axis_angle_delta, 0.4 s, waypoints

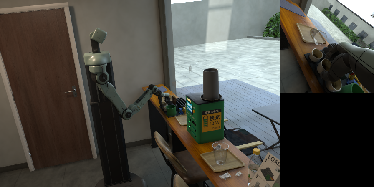R -191 574 58, -7 13 -99, -50 85 15, 49, tips 20 21 149, 31 89 150, 8 89 149, -14 51 68. Base. Camera 1877 29 881, -94 14 -31, 18 98 -11

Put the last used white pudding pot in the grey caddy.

position: 0.0 0.0 -0.8; gripper: 3.4; thumb: 0.0 0.7 -0.1; index: 0.0 -0.3 0.0; middle: 0.0 -0.3 -0.1; ring: 0.0 0.1 0.0
base: 0.0 0.0 0.0
